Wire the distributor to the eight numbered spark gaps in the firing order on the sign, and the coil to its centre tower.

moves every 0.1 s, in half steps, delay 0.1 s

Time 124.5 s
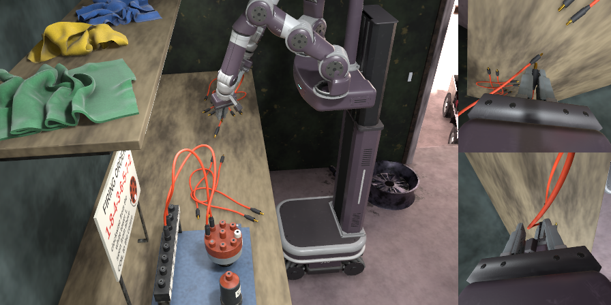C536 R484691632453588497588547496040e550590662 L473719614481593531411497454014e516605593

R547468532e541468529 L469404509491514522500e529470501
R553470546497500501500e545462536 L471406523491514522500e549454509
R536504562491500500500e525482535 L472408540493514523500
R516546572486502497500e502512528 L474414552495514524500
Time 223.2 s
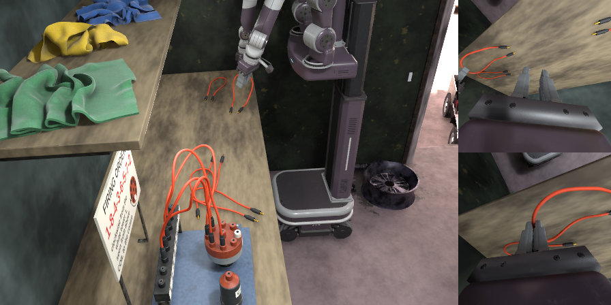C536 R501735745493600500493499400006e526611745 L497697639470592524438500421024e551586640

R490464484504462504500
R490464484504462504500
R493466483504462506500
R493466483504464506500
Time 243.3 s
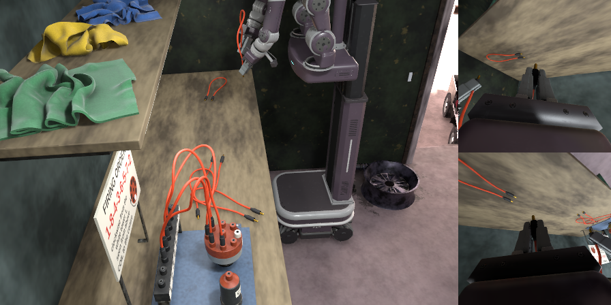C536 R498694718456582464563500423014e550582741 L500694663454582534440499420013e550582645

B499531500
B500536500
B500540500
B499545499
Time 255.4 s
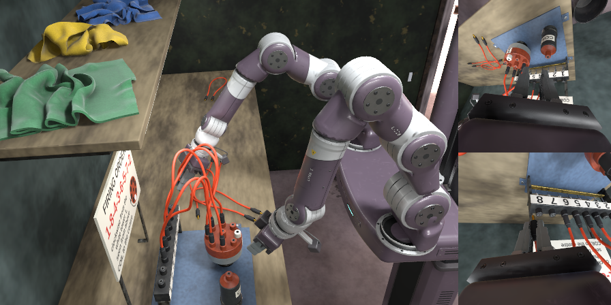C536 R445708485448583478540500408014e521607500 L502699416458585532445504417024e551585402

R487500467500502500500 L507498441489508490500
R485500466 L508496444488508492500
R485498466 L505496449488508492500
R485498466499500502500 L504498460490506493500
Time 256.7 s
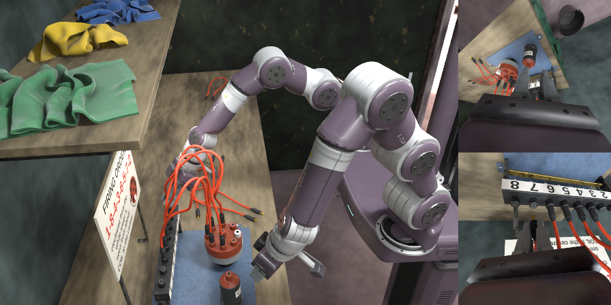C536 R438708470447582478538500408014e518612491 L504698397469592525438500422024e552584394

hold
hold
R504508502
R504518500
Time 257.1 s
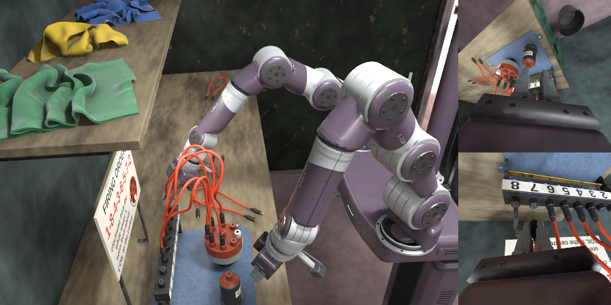C536 R438708470447582478538500408014e518612491 L504698397469592525438500422024e552584394

R505522498
R504520497
R503518499
R504518500
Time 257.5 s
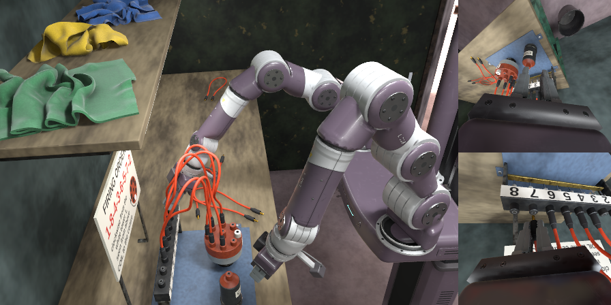C536 R438713470447582478538500408014e517615491 L504698397469592525438500422024e552584394

R504520502
R504520502
R505526503503502499500
R504528504
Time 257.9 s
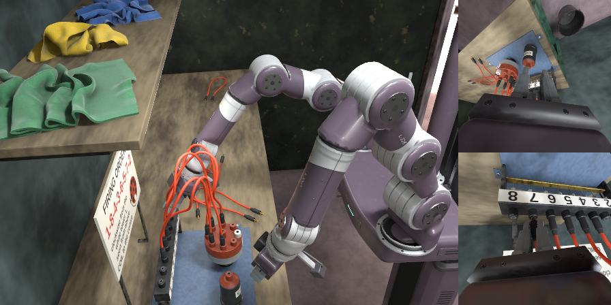C536 R438716469447582477538499408014e515618491 L504698397469592525438500422024e552583394

R504530504502500496500
R504532504
R504536504503500495500
R503542504
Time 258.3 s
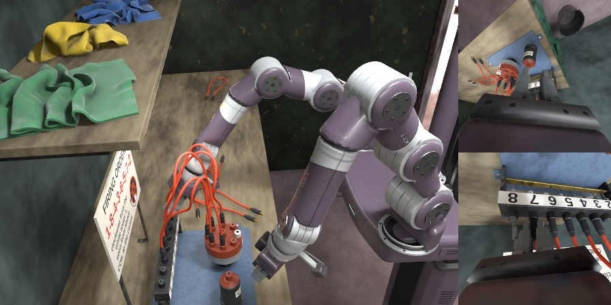C536 R438717469446581477538500408014e515619490 L504698397469592525438500422024e552584394

R503544504504500493500
R503542504
R503540504
R503536504
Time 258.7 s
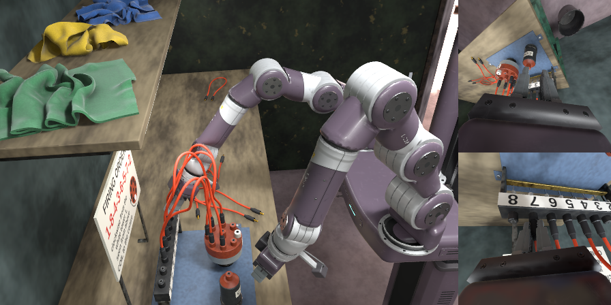C536 R438718469447582478539500408014e514620490 L505698397469592525438500422024e552584394

R504520504502502496500
R506502505500502500500
R508498506
hold
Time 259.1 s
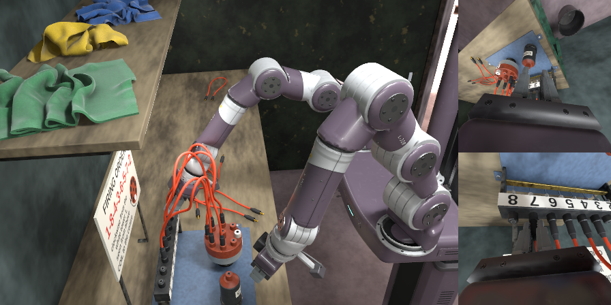C536 R438718469447582478538500408014e515619490 L503699397469592525438500422024e552584394

L507496504500500500500
hold
L504498502
R506498505500500500510
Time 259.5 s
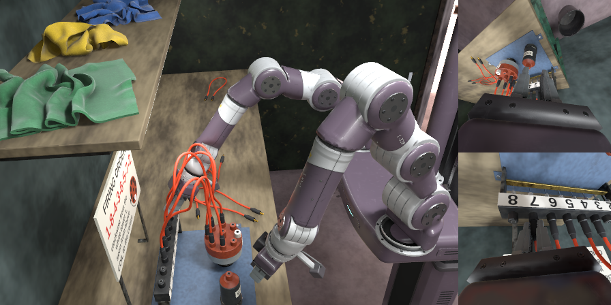C536 R438718469447582478538500408014e515619490 L503698397469592525437500422024e552584394

hold
hold
hold
R504496500
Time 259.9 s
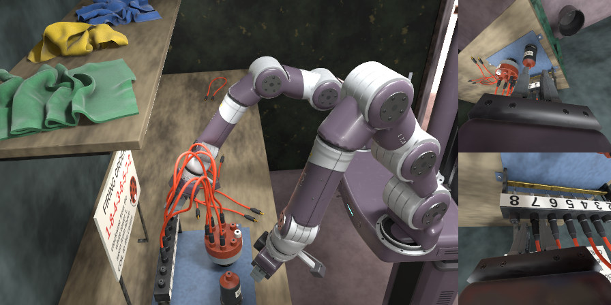C536 R438718470447582478538500408024e515619490 L504698397469592525437500422024e552584394

R514484503
R523472507
R529466514502500501500
R529468519505502503500
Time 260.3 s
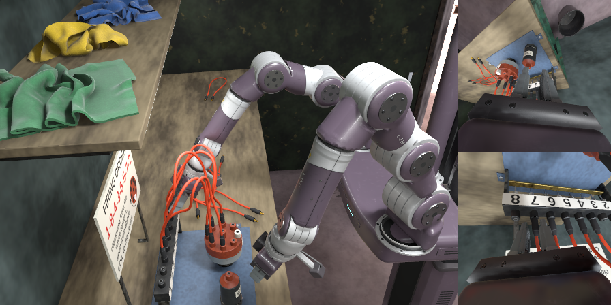C536 R441714470447582478538500408024e517615491 L504698397470592525437500422024e552584394

R523476520507502504500
R518484522509502504500
R514490527512502504500
R512492526511502501500
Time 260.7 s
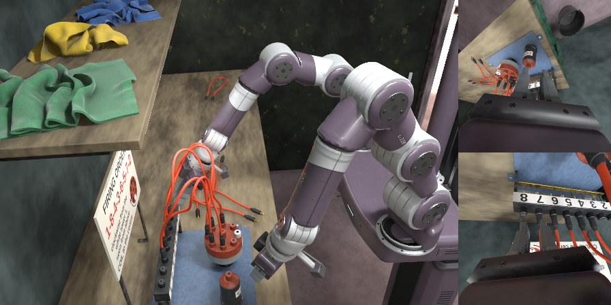C536 R445709475444581483537506407024e522610492 L504698397470592525437500422024e552584394

R512496526512500499500
R510498525512500499500
R509498527511502496500
R507496526509502495500
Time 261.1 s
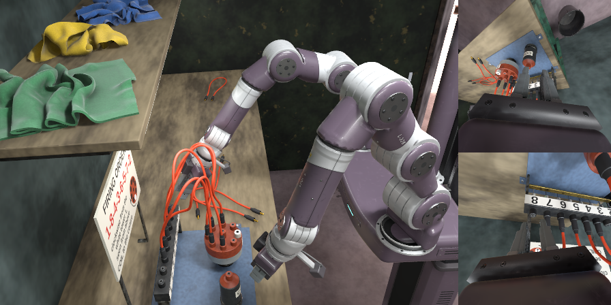C536 R446709480444583490536514408024e524609493 L504698397469592525437500422024e552584394

R506498525510500494500
R508500524508500493500
R512504526507502490500
R511500523504500488500e496500509 Le500500500
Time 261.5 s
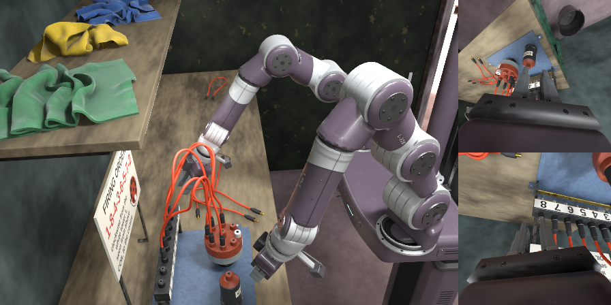C536 R448709485448585496536518409024e522606494 L504698397469592525437500422024e552584394

R507498521502498487500
R514498522500496487500
R512490521497496487500
R513500520495496488500
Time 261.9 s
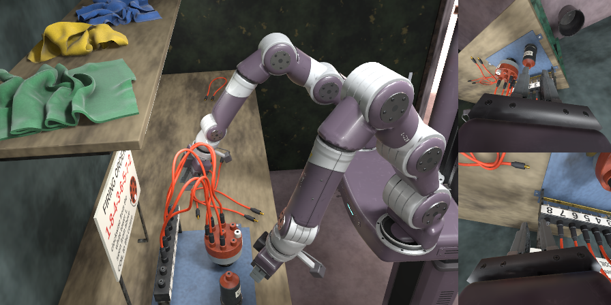C536 R449709490455589498538517409024e522605496 L504698397469592525438500422024e552584394

R514500522495496488500
R514498525494496490500
R520494528493496492500
R525494530491494491500
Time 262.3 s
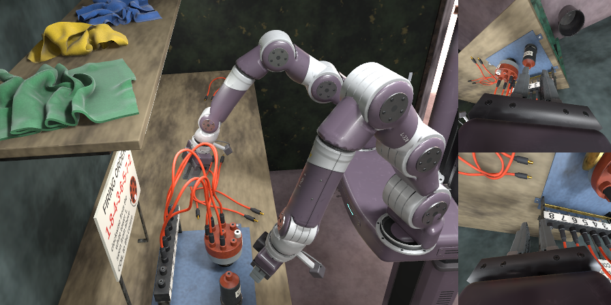C536 R452709495462592493542510410024e522605500 L504698397470592525437500422024e552584394

R540490537490490488500
R557486544492488485500
R576480544501486480500
R591474538511484474540
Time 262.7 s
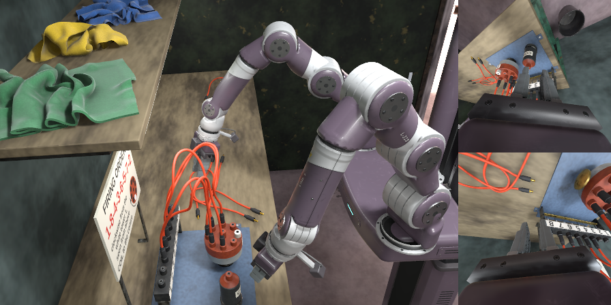C536 R461707504472595485548500412024e524602507 L504698397470592525437500422024e552584394

R598464524516482472540
R598456506518482473540
R590448484519482476535
R580446473516484481500
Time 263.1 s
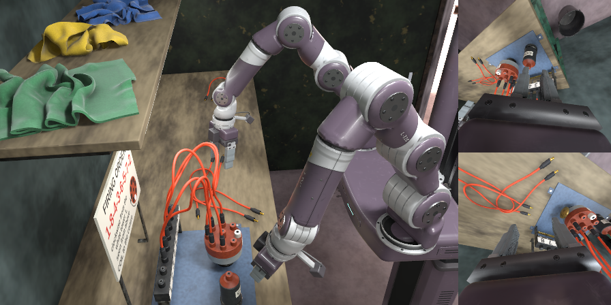C536 R481699507491599492559499419083e533593508 L504698397470592525437500422024e552584394

R562454473512486486500
R544468479510490489500
R522484491505494494500
R508494497
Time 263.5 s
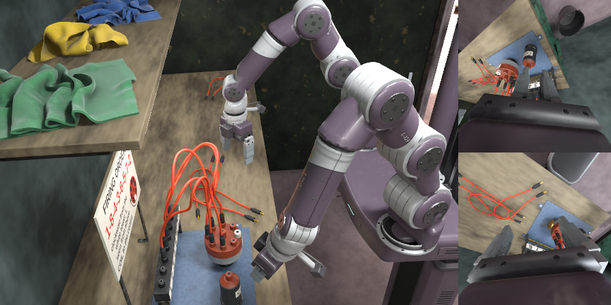C536 R492690502500600500566500425094e543585503 L504698397469592525437500422024e552584394

hold
hold
hold
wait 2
R500498500
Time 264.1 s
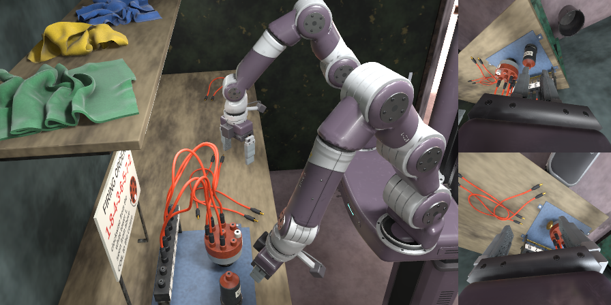C536 R492690502500600500566500425094e543585502 L504698397469592525437500422024e552584394

hold
R503498499
hold
hold
B500499500
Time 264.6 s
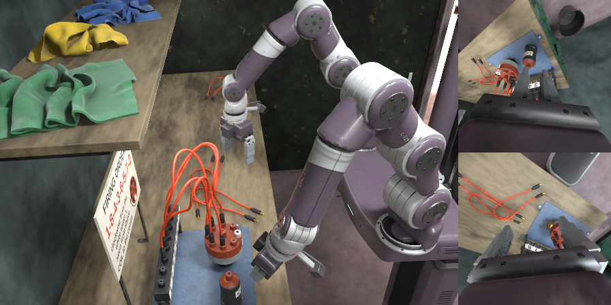C536 R492690501500600500566500425094e543585502 L504698397469592525437500422024e552584394

B500496500
B500491500
B500486500
B500482500
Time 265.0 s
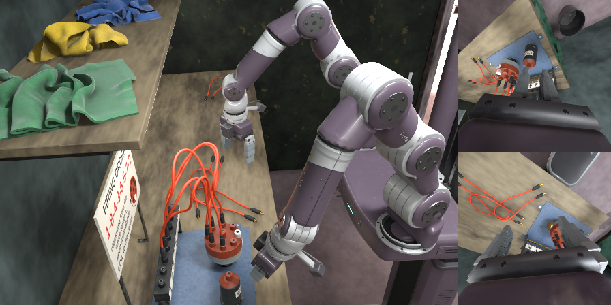C536 R492690502500600501566500425094e543585504 L504699398469592525437500422024e552584396

B500477500
B500472501
B500468501
B501464500
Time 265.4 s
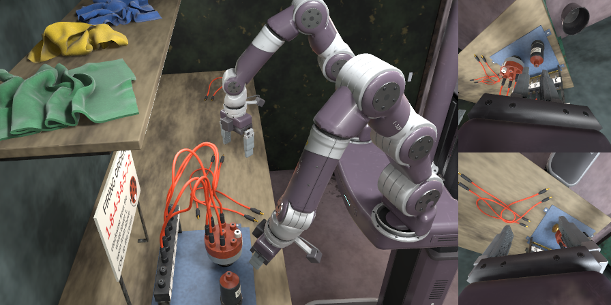C536 R492690512500600500566500425094e543585513 L504698408469592525438500422024e552584406

B501460500
B500456500
B500452500
B500448501
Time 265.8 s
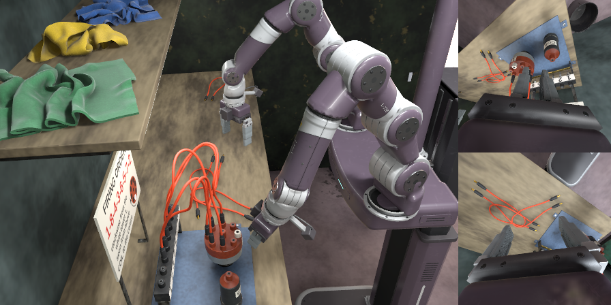C536 R491690529500600500566500425094e542585530 L503699424470592525438500422024e551584422

B500445501
B500442500
B501438500
B501436501
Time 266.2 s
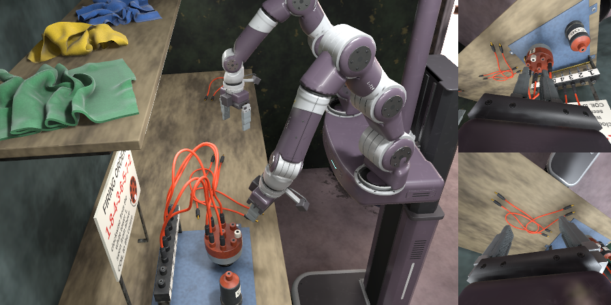C536 R491690552500600500567500425094e542585553 L503698448469592525438500422024e551584446

B501434501
B500432500
B500429500
B500427501
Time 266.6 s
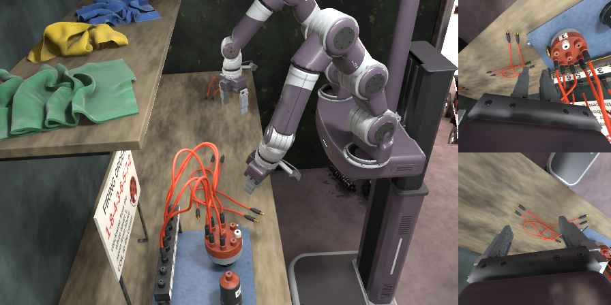C536 R490690580500600500567500425094e541585581 L502698476469592525438500422024e550584474

B501426501
B501425501
B501424501
B501424501
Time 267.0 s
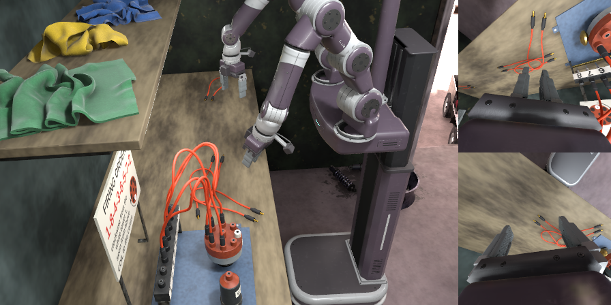C536 R489690612500600500567500426094e540585613 L501698507469592524438500421024e549584505

B500424500
B500423500
B500423500
B501424501
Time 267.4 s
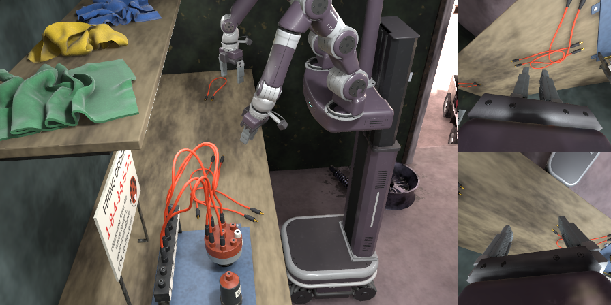C536 R488690644500600500567500426094e539585646 L500698540469592524438500421024e548584538

B501425501
B501427501
B500428500
B500430500
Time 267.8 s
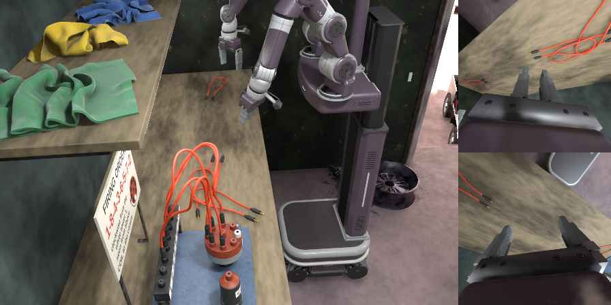C536 R486690677500600500567500426094e537585678 L499698572469592524438500421024e547584570

B500432501
B501435501
B501437501
B501440500
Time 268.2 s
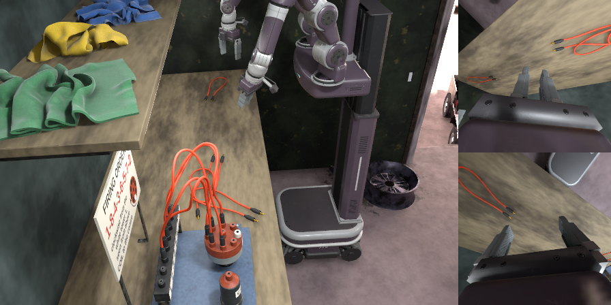C536 R485690706500600500567500426094e536585707 L498698601469592524438500421024e546584599

B500443500
B500446500
B500449501
B501453501
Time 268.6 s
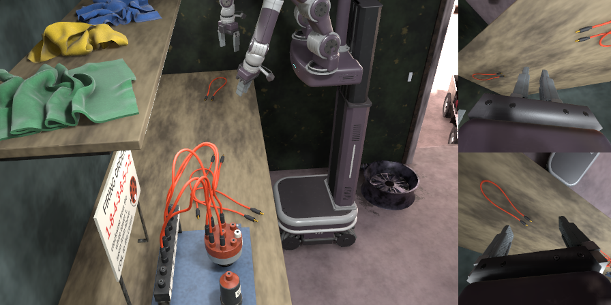C536 R484690730500600500567500426094e535585731 L497698626469592524439500421024e545584624

B500457500
B500461500
B500465500
B501470501
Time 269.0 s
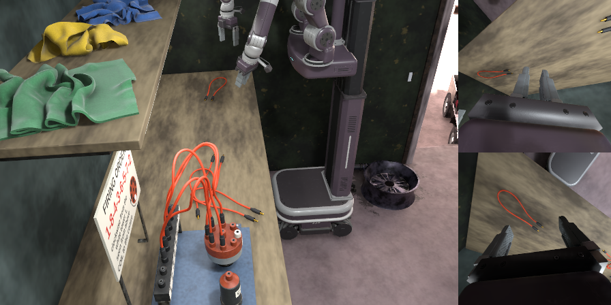C536 R483690749500600500567500426094e534585750 L496698645469592524439500421024e545584643

B500474500
B500479500
B500484500
B500488500
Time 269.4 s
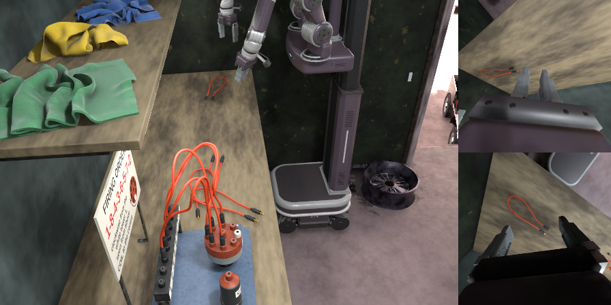C536 R483690761500600500567500426094e534585762 L496698656469592524439500421024e544584654

B500492500
hold
hold
hold
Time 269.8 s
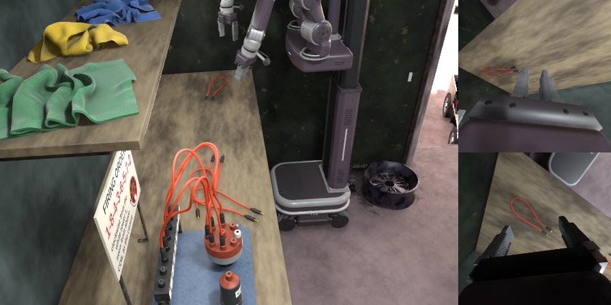C536 R483690764500600500568500426094e534585765 L496698660469592524439500421024e544584658

R501508503500506500460
R497520510500514500460
R493536519500522500460
R490548524500528500467
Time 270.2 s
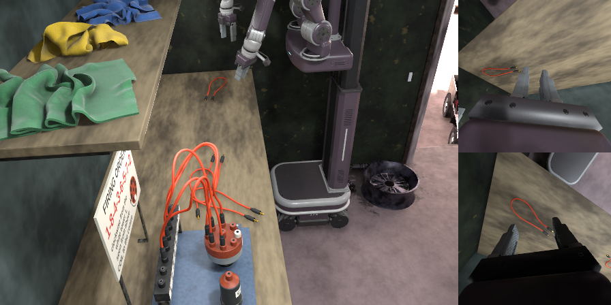C536 R482692764501600500564500423056e532586765 L496698659469592524439500421024e544584658

R489554526499532502500
R488556525499534502500
R489558526502536501500
R489558526502536501500
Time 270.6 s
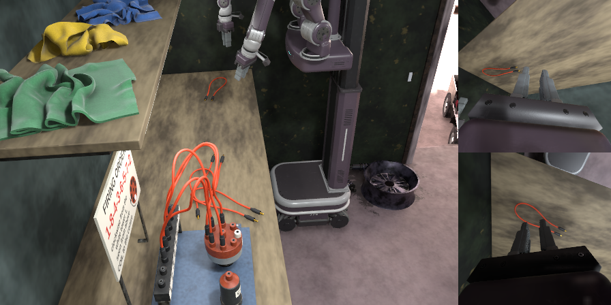C536 R479704770501600500545499411023e524592768 L496698659469592524439500421024e544584658

R489558528500536500500
R489560528499536502500
R487560527501534503500
R489560528502534501500
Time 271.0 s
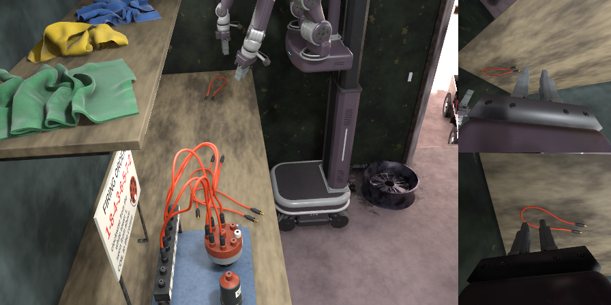C536 R477717775501600500519500402023e515601772 L496698659469592524439500421024e544584658

R489558526502536501500
R487558527501536503500
R487560527499534502500
R489560526499534502500
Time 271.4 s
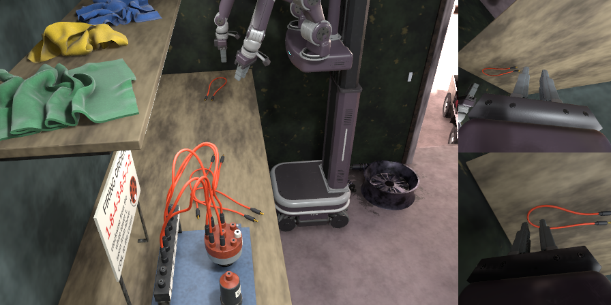C536 R473730781500600500493500400023e508612776 L496698659469592524439500421024e544584658

R489556526500534500500
R489552523502530501500
R491540518501524503500
R494528513501518503500
